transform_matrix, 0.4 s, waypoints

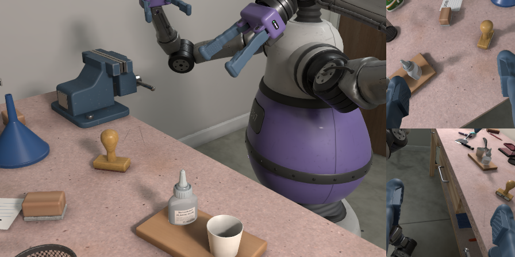R 412 -56 247, -31 91 -27, 95 29 -9, 100. L 351 380 238, 77 21 -60, 25 -97 -1, 100. Camera 489 1107 447, -11 -90 -42, -99 12 0
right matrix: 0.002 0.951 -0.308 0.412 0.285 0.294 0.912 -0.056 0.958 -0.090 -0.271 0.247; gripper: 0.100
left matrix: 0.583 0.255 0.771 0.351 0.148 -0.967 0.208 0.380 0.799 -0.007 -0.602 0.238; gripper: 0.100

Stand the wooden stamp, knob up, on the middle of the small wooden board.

right matrix: 0.002 0.951 -0.308 0.412 0.285 0.295 0.912 -0.056 0.958 -0.090 -0.271 0.247
left matrix: 0.673 0.376 0.637 0.457 0.291 -0.926 0.240 0.353 0.680 0.024 -0.733 0.185; gripper: 0.080
